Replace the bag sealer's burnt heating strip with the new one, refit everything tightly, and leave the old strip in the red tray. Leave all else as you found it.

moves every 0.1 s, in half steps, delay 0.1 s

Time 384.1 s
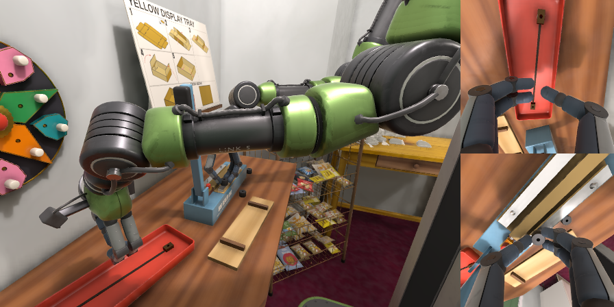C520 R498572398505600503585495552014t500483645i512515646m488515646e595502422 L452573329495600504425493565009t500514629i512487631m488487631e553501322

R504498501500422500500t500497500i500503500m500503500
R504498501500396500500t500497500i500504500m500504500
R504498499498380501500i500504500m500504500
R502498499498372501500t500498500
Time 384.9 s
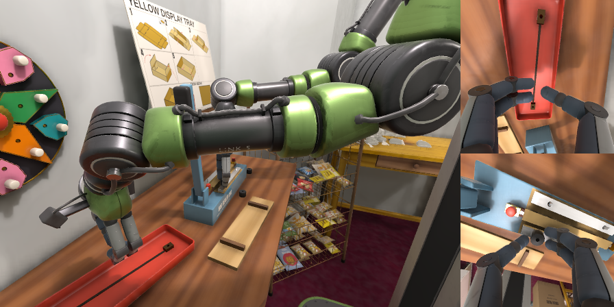C520 R499572398499600506479494598025t500478646i512520646m488520646e581497423 L452573329495600504425493565009t500514629i512487631m488487631e553501322

R504496501498368499500i500501500
R504496501499368498500
R504496501500370500500
R504496501500370500500
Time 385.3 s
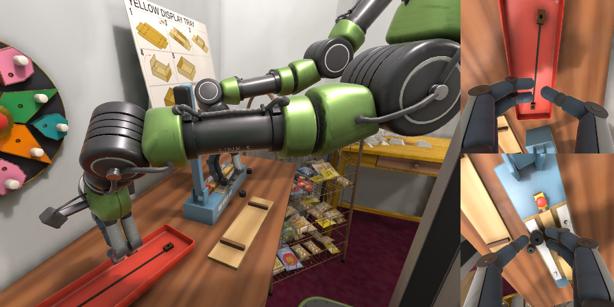C520 R499572398496600503416495555026t500478646i512521646m488521646e569489420 L452573329495600504425493565009t500514629i512487631m488487631e553501322

R504498501499370498500
R504496501499368498500
R505496503499368498500
R505496503500368500500
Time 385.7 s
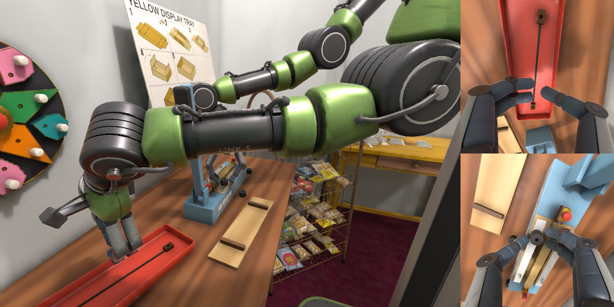C520 R499571398495600499402495481026t500478646i512521646m488521646e563484414 L452573329495600504425493565009t500514629i512487631m488487631e553501322

R505498503500370500500
R503498503500370500500
R502498501500368500500
R503498503502368501500
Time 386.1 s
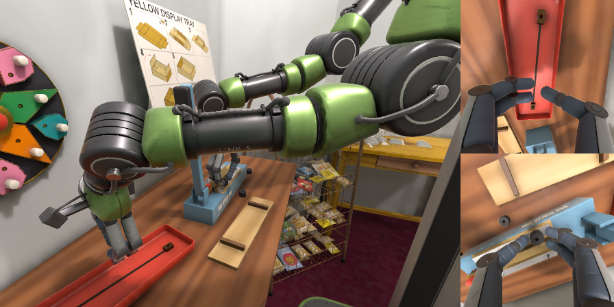C520 R499571398497600495443494418026t500478646i512521646m488521646e568487411 L452573329495600504425493565009t500514629i512487631m488487631e553501322

R502498501502368501500
R503498503501370502500
R502498501500370500500
R503498503500370500500
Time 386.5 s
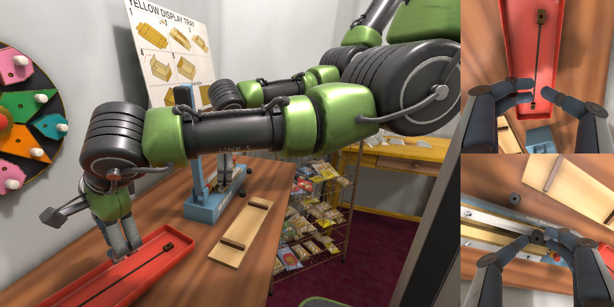C520 R498571398502600494517494402026t500478646i512521646m488521646e579494412 L452573329495600504425493565009t500514629i512487631m488487631e553501322

R502498501501368502500
R502498501501368502500
R502498501499370502500
R502498501499372502500
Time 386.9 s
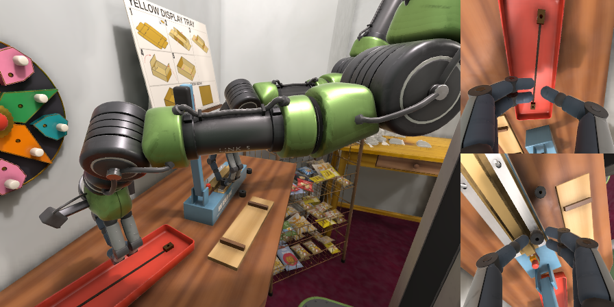C520 R499571398506600497581493442026t500478646i512521646m488521646e590500416 L452573329495600504425493565009t500514629i512487631m488487631e553501322

R501498502499378502500
R499498502499412504500
R499496502499452504500
R501498502501482502500
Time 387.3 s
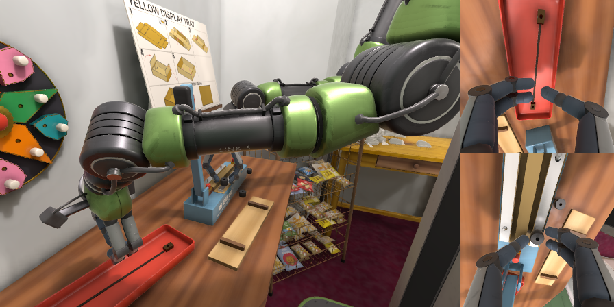C520 R498571398506600500600494502026t500478646i512521646m488521646e595502420 L452573329495600504425493565009t500514629i512487631m488487631e553501322

hold
hold
hold
Rt500506500i500496500m500495500
hold
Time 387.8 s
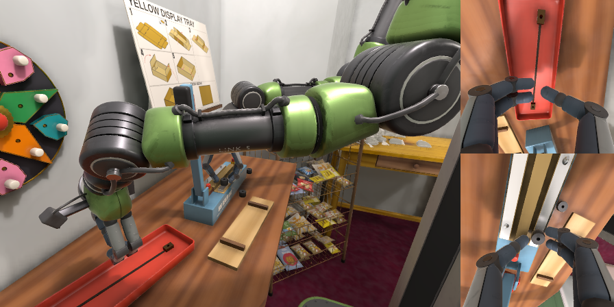C520 R498571398506600501600494507026t500478646i512521646m488521646e596503421 L452573329495600504425493565009t500514629i512487631m488487631e553501322

Ri500496500
Rt500504500i500496500m500495500
Rt500502499i500499500m500499500
Rt500505498i500498499m500498499
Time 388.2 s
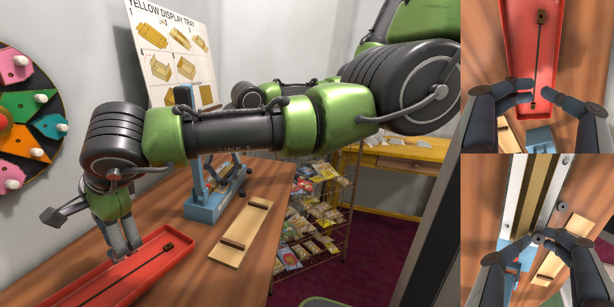C520 R498571398506600501600494506016t500484646i512516646m488516646e596503421 L452573329495600504425493565009t500514629i512487631m488487631e553501322

Rt500508497i500496499m500495498
Rt500511496i500494498m500493497
R502498501500512500500t500510496
R505498503500534500500t500508497i500496498m500494498
R505498503500564500500
R505498503500596500500i500496499
R505498503500620500500t500509497i500496499m500494498
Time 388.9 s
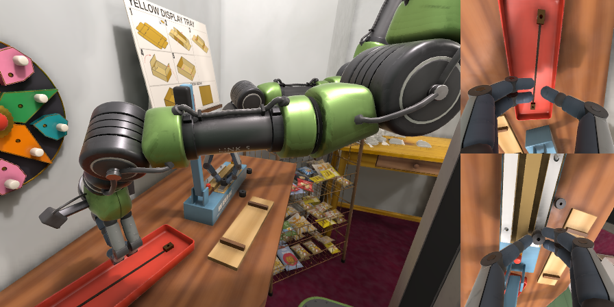C520 R498571398506600499599494490014t500484645i512515646m488516646e595502420 L452573329495600504425493565009t500514629i512487631m488487631e553501322

R505498503502632499500t500510496i500495499m500493498
R505498503502636501500t500512496i500494498
R504498501502636501500
R504498501502636501500t500511496
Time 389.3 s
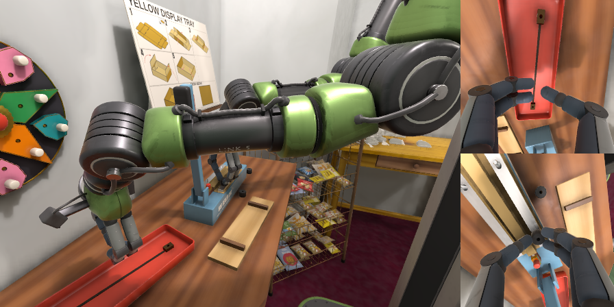C520 R498571398504600495567493426014t500484645i512515646m488515646e589500416 L452573329495600504425493565009t500514629i512487631m488487631e553501322

R504498501502636499500m500492497
R504498499501636498500
R504498499501636498500
R504498499501636498500
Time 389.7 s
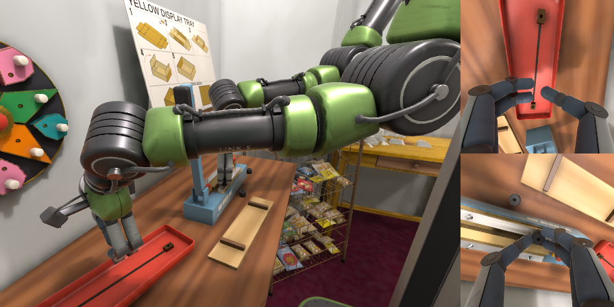C520 R499571398499600494494494400014t500484645i512515646m488515646e577493412 L452573329495600504425493565009t500514629i512487631m488487631e553501322

R504498499501636498500
R504498499499636498500
R502498499500638500500
R502498499500638500500
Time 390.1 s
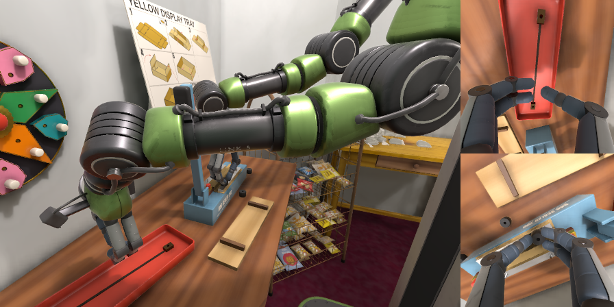C520 R499572398496600497425495434014t500484645i512515646m488515646e566486411 L452573329495600504425493565009t500514629i512487631m488487631e553501322

R501498498499638498500
R499498498498636499500
R500498500498636499500
R500498500498636501500
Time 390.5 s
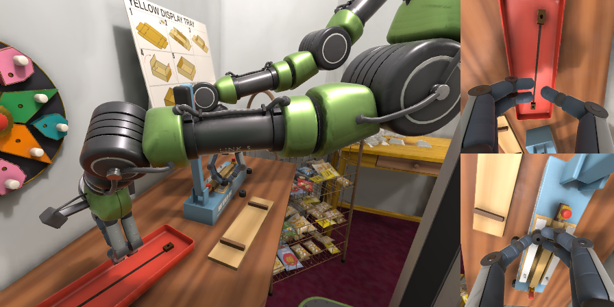C520 R499572398495600501401495509014t500484645i512515646m488515646e564484415 L452573329495600504425493565009t500514629i512487631m488487631e553501322

R500498500498638501500
R498498501498638501500
R498498501498638501500
R499498502498636501500
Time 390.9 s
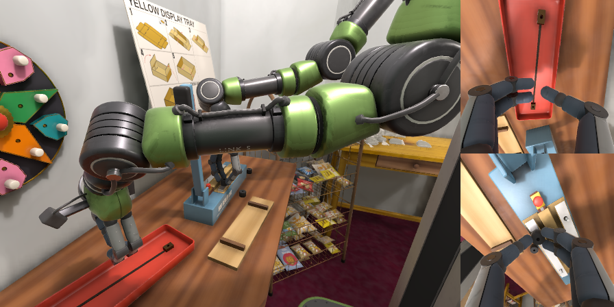C520 R499572397497600505437494577014t500484645i512515646m488515646e572491420 L452573329495600504425493565009t500514629i512487631m488487631e553501322

R499498502499636502500
R499498502499636502500
R499498504499638502500
R501498504499638502500
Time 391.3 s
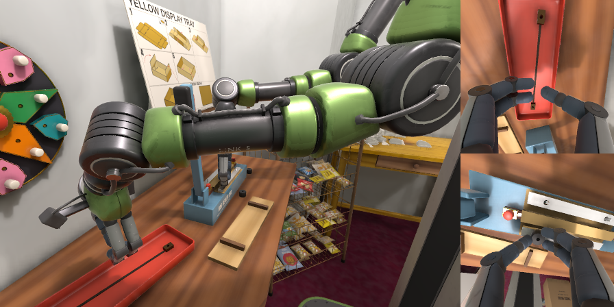C520 R499572397502600506511494599014t500484645i512515646m488515646e584498423 L452573329495600504425493565009t500514629i512487631m488487631e553501322

R501498504501638502500
R501498504501616504500
R501498502499574504500m500494498
hold
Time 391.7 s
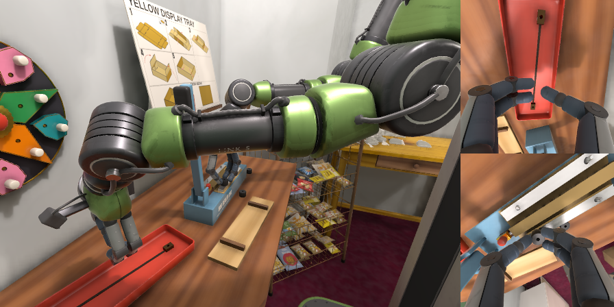C520 R498572398506600504578493562014t500484645i512514646m488515646e593502422 L452573329495600504425493565009t500514629i512487631m488487631e553501322

hold
hold
hold
R503498503500492500500t500509497i500496499m500494499
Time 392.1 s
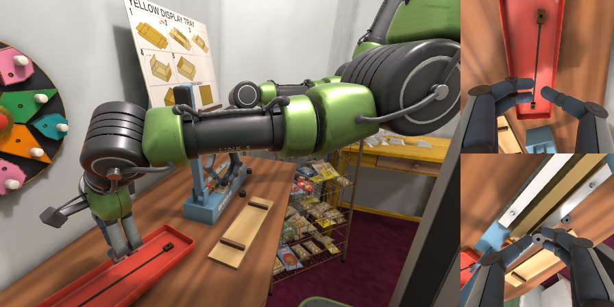C520 R498571398505600502586495550014t500484645i512515646m488515646e595502422 L452573329495600504425493565009t500514629i512487631m488487631e553501322

R503498503500478500500t500503499i500498500m500498500
R505498503500450500500t500499500i500501500m500501500
R504500501500422500500t500498500i500502500m500502500
R504500501500396500500t500497500i500503500m500503500
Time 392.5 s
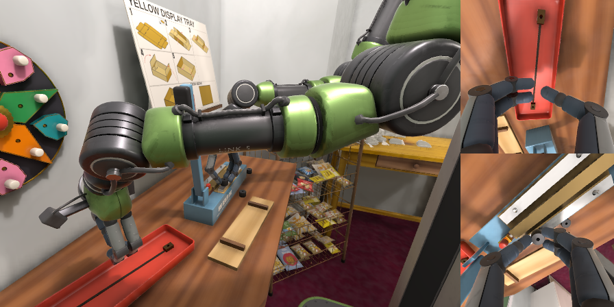C520 R498571398505600504576494564016t500482646i512515646m488516646e594502423 L452573329495600504425493565009t500514629i512487631m488487631e553501322

R504498499498380501500t500497500i500504500m500504500
R504498499498372501500
R502496499498370501500
R502496499498368501500t500499500
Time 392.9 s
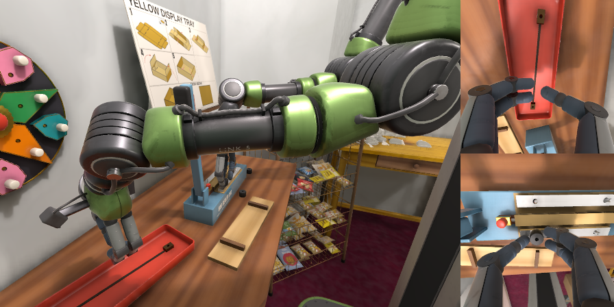C520 R499572398501600506517494598023t500479646i512519646m488519646e587500423 L452573329495600504425493565009t500514629i512487631m488487631e553501322

R502496499498368499500i500501500m500501500
R502498501498368499500i500501500
R504498501498370499500i500501500m500501500
R504498501499370498500i500501500
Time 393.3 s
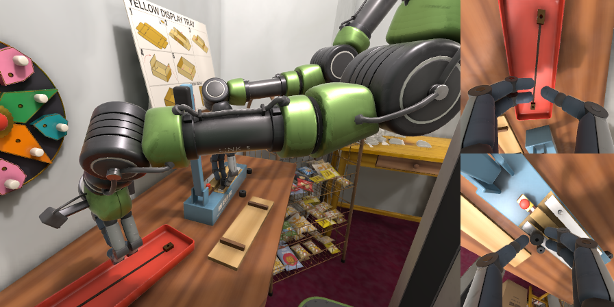C520 R498572398497600505443494582025t500478646i512520646m488520646e575493421 L452573329495600504425493565009t500514629i512487631m488487631e553501322

R504496501499370498500
R504496501499368498500
R504496501499370498500
R504496501500368500500
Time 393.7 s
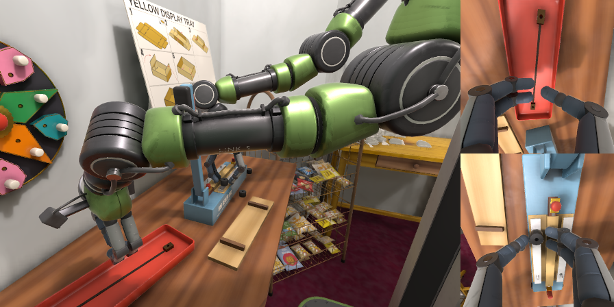C520 R499572398495600501402495519026t500478646i512521646m488521647e565486417 L452573329495600504425493565009t500514629i512487631m488487631e553501322

R505496503500370500500
R505498503500368500500
R505498503500368500500
R503498503500368500500
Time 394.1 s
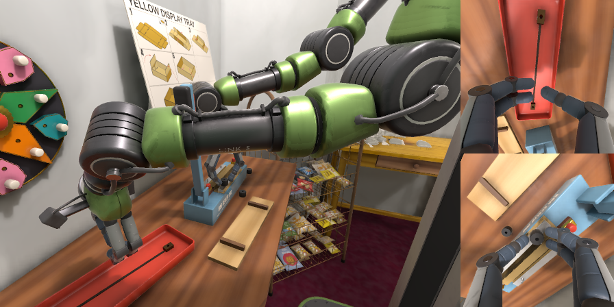C520 R499572398495600496417494445026t500478646i512521646m488521647e564484412 L452573329495600504425493565009t500514629i512487631m488487631e553501322

R503498503502370499500
R503498503502370499500
R502498501502370499500
R502498501500368500500
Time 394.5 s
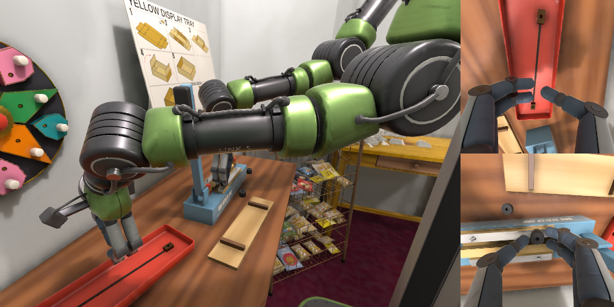C520 R498572398500600494479494402026t500478646i512521646m488521647e573490411 L452573329495600504425493565009t500514629i512487631m488487631e553501322

R502498501501368502500
R502498501501368502500
R502498501501370502500
R501498502501370502500t500499500
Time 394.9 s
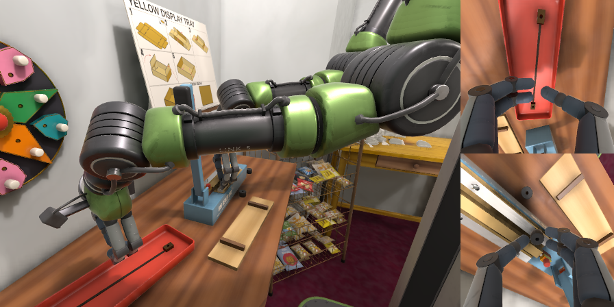C520 R498571398504600495554494416026t500478646i512521646m488521647e585497414 L452573329495600504425493565009t500514629i512487631m488487631e553501322

R501500502499370502500
R502498501499370502500
R502498501499378502500
R501498502499412502500
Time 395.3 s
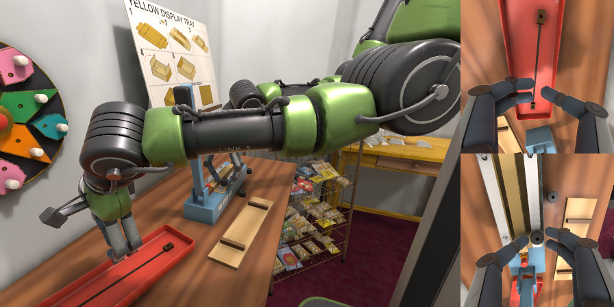C520 R499572398506600499597493477026t500478646i512521646m488521647e594502419 L452573329495600504425493565009t500514629i512487631m488487631e553501322

R499498502499452502500
hold
hold
hold
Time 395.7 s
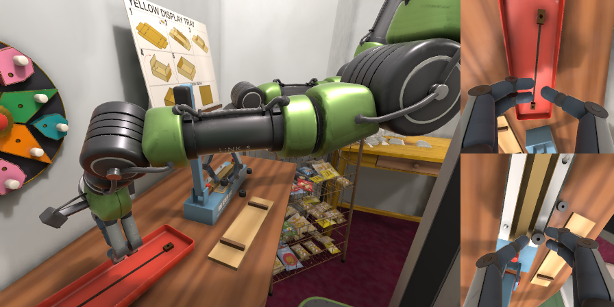C520 R498571398506600500600494506026t500478646i512521646m488521647e596503421 L452573329495600504425493565009t500514629i512487631m488487631e553501322

hold
R502498501t500505500i500496500m500495500
R502496501500504500500
R502496501500524500500t500505500m500495500
R502496501502552499500t500505500i500496500m500495500
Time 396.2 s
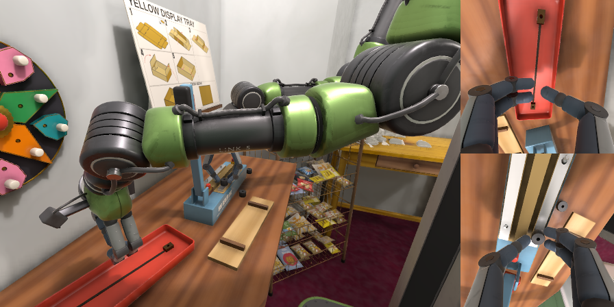C520 R498571398506600500600494505019t500481646i512518646m488517647e596503421 L452573329495600504425493565009t500514629i512487631m488487631e553501322

R503498503502586499500t500501500i500496501
R503498503502612499500t500505498i500498499m500497499
R503500503501626502500t500514494i500493497m500491496
R502498501501634502500t500522490i500487494m500486494
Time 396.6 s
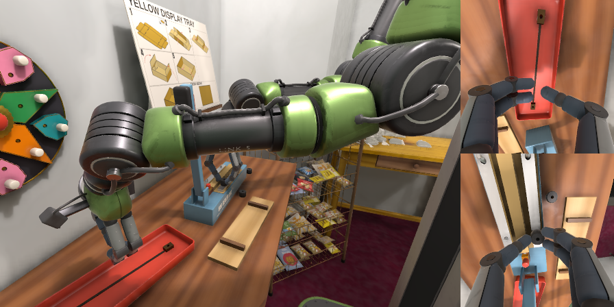C520 R498571398506600497589493456016t500483646i512515646m488515647e593502419 L452573329495600504425493565009t500514629i512487631m488487631e553501322

R502498501502636501500t500523489i500486494m500484493
R504498501502636499500i500486494m500483493
R504498499502636499500
R504498499502636499500
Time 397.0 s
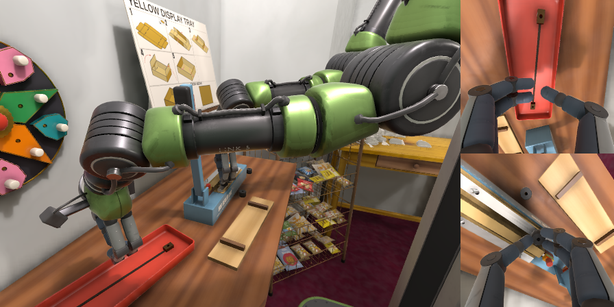C520 R499571398502600494531494405012t500485645i512514645m488515646e584497414 L452573329495600504425493565009t500514629i512487631m488487631e553501322

R502496499502636499500
R502496499502636499500
R502496499500634500500
R501498498500636500500
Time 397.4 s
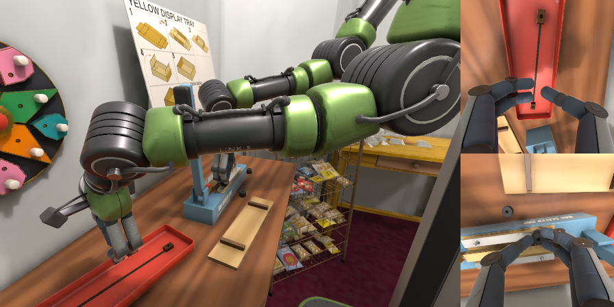C520 R499571398497600496454495412012t500485645i512513645m488514646e572490411 L452573329495600504425493565009t500514629i512487631m488487631e553501322

R499498498498636499500
R499496498498636499500
R500496500498636499500
R500498500498636501500
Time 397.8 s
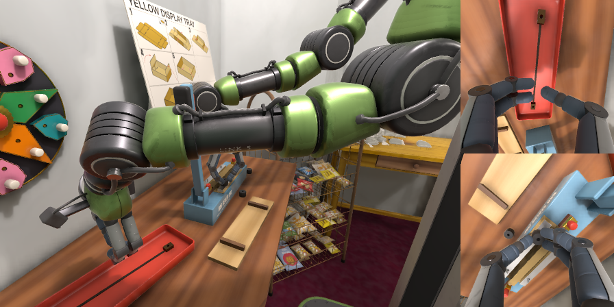C520 R499571398495600499404495471012t500485645i512513645m488514646e564484412 L452573329495600504425493565009t500514629i512487631m488487631e553501322

R498498501498636501500
R498498501498638501500
R498498501498638501500
R498498501498638501500
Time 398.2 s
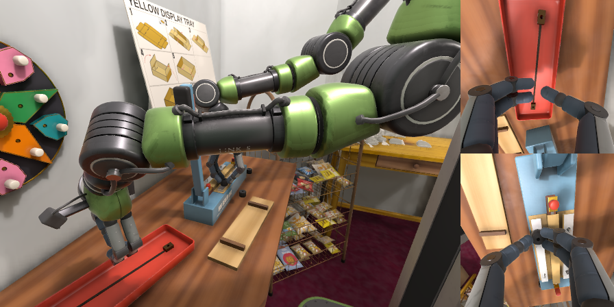C520 R499571397496600504413494548012t500485645i512513645m488514646e566487417 L452573328495600505425493565009t500514629i512487631m488487631e553501322

R499498502496638501500
R499498502497638503500
R499498502497638503500
R499498504499636502500
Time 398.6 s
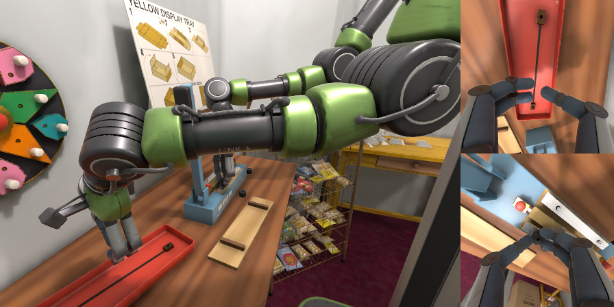C520 R499572397500600507474494596012t500485645i512513645m488514646e577494422 L452573329495600504425493565009t500514629i512487631m488487631e553501322

R499498504499636502500
R499498504499636502500
R501498504499638504500
R501498504499630504500i500488496
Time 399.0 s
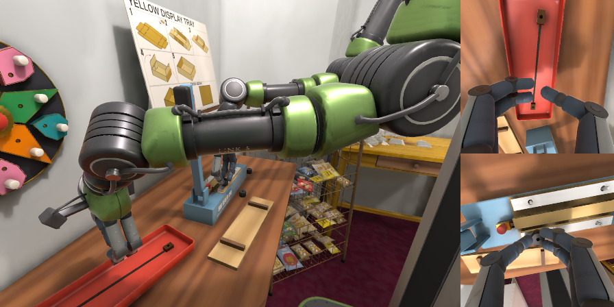C520 R498572398505600506551492586012t500484645i512513645m488514646e588500423 L452573329495600504425493565009t500514629i512487631m488487631e553501322

R501498504497592505500
R502498501497548505500
R502498501
hold
